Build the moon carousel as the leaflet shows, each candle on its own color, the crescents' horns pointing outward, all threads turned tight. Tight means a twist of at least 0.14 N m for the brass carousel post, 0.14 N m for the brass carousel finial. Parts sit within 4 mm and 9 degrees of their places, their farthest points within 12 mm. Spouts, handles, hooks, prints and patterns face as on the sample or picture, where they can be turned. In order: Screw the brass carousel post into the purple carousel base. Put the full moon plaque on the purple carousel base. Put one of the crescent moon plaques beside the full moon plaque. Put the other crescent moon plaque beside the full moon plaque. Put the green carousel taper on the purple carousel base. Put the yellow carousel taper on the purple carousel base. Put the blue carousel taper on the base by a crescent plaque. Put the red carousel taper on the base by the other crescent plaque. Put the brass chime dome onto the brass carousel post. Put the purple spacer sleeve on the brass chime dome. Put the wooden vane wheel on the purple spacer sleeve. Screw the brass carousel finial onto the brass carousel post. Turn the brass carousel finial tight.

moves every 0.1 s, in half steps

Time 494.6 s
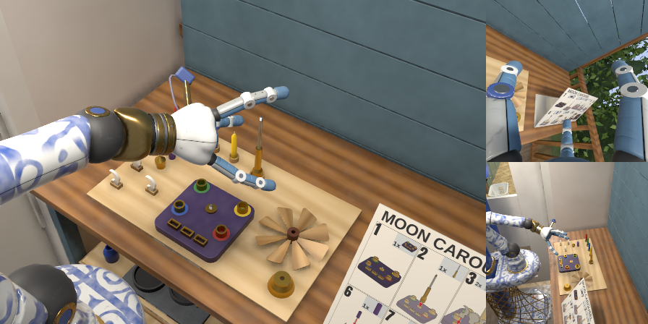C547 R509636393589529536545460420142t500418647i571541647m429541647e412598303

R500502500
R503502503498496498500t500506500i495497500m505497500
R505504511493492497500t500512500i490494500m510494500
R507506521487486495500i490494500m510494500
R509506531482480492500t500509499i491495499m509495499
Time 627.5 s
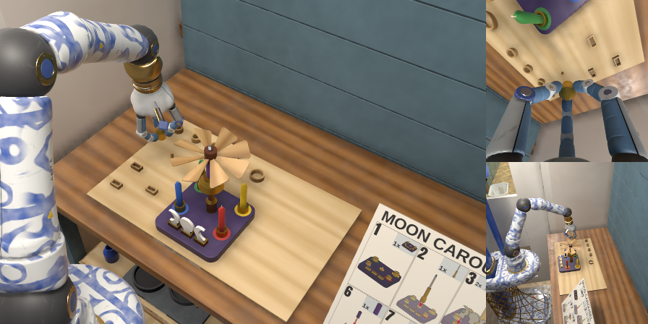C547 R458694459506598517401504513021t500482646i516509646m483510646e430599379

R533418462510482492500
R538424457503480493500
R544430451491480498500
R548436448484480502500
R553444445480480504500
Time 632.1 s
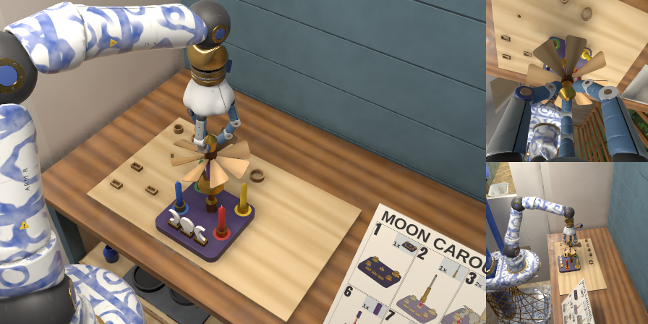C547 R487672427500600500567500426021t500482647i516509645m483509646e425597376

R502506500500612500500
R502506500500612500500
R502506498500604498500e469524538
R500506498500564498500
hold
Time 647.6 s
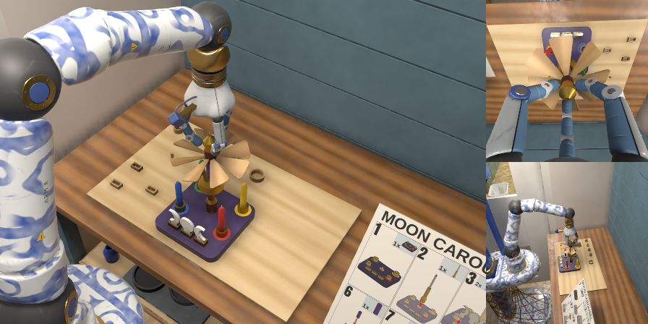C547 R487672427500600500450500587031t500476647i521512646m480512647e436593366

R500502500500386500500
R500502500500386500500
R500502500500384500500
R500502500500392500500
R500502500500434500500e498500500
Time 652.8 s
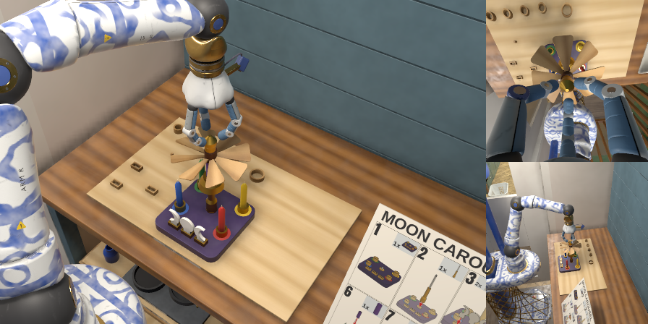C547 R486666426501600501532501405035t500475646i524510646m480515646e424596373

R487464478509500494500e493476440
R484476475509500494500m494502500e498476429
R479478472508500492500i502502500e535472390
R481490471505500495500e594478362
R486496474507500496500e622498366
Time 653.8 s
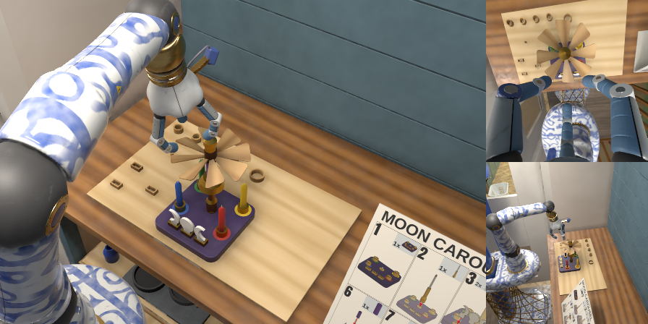C547 R477654412513597520533515407056t500464647i531518646m469519646e449593321

R480488474505500497500
R488494484503500497500
R496498493e508506488
hold
hold
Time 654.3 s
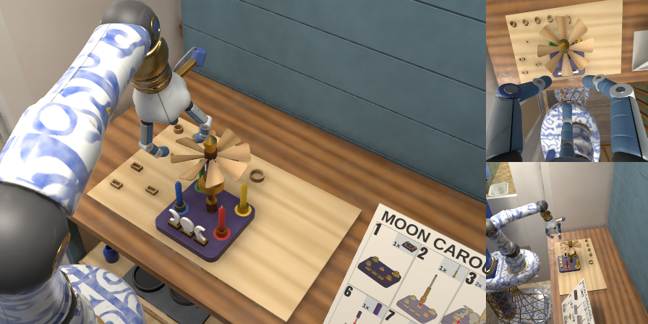C547 R475652408516596524533517407056t500464647i531518646m469519646e451596313

R500504500
hold
hold
hold
hold
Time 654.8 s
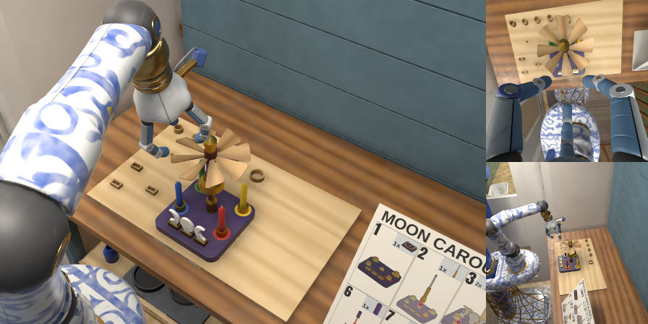C547 R475652408516596523533517407056t500464647i531518646m469519646e451596314

hold
hold
hold
hold
hold
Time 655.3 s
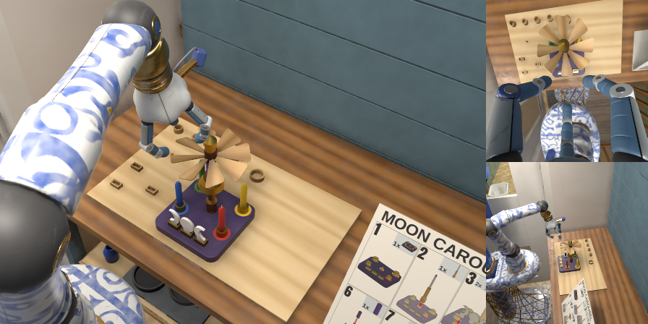C547 R475652408516596523533517407056t500464647i531518646m469519646e451596314

done
